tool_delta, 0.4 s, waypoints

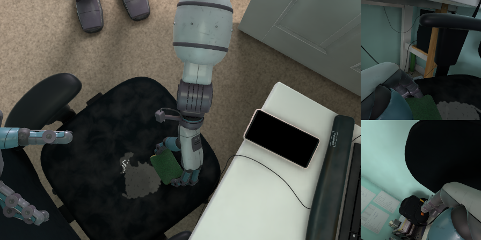R -224 698 -44, 95 4 -31, -31 4 -95, 119, tips 21 -14 152, 30 130 154, 6 130 155. L -33 1166 -44, -52 79 -33, -53 0 85, 77, tips 22 -9 153, 30 -106 154, 7 -108 155. Camera 1678, 0 100 7, 100 0 0

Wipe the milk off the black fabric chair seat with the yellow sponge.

R500500500t500500500 L502507502500500500485t500496500i500502500m500502500
